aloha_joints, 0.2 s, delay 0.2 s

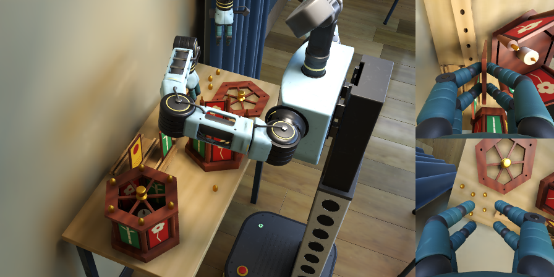R joints 120 69 -110 107 -78 94 101, 443 -322 245, 0 0 -100, -43 90 0, 28, tips 19 -22 131, 19 22 131, -19 21 131, -19 -22 131. L joints 97 16 -93 91 -84 88 -104, 450 -6 191, 1 0 -100, -100 -2 -1, 0, tips 18 7 130, 19 -8 131, -19 -7 131, -19 7 130. Torso joints 695. Base. Camera -65 1085 1285, 25 -64 -73, -92 -39 2
[1.699, 0.272, -1.627, 1.587, -1.458, 1.540, -1.810, 0.00, 0.018, 0.007, 0.130, 0.019, -0.008, 0.131, -0.019, -0.007, 0.131, -0.019, 0.007, 0.130, 2.091, 1.204, -1.918, 1.875, -1.356, 1.648, 1.770, 0.25, 0.019, -0.022, 0.131, 0.019, 0.022, 0.131, -0.019, 0.021, 0.131, -0.019, -0.022, 0.131, 0.695, 0.000, 0.000, 0.000]

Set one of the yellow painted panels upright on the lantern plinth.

[1.680, 0.292, -1.639, 1.642, -1.468, 1.523, -1.775, 0.00, 0.018, -0.023, 0.107, 0.019, 0.036, 0.088, -0.019, 0.036, 0.088, -0.019, -0.035, 0.090, 2.091, 1.205, -1.918, 1.876, -1.357, 1.648, 1.770, 0.25, 0.019, -0.022, 0.132, 0.019, 0.022, 0.131, -0.019, 0.021, 0.131, -0.019, -0.021, 0.130, 0.695, 0.000, 0.000, 0.000]
